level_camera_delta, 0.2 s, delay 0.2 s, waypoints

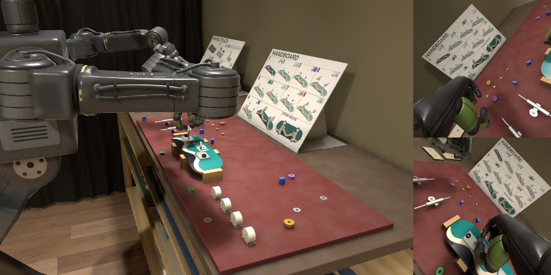R -53 343 944, 0 100 0, 80 0 60, 3, tips 18 33 107, 19 58 108, 7 44 66, -10 41 59, -21 40 54. L -71 296 1203, -1 100 0, -100 -1 1, 12, tips 17 -28 106, 17 -67 107, 6 -43 75, -10 -40 66, -21 -39 60. Base. Camera 425, 0 36 93, 100 1 0

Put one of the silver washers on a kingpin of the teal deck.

R499503500501500501497t500505498i500496498m500501499r500501500l500500500 L500500500500500500501t500500500i500500500m500500500r500500500l500500500 B500500500
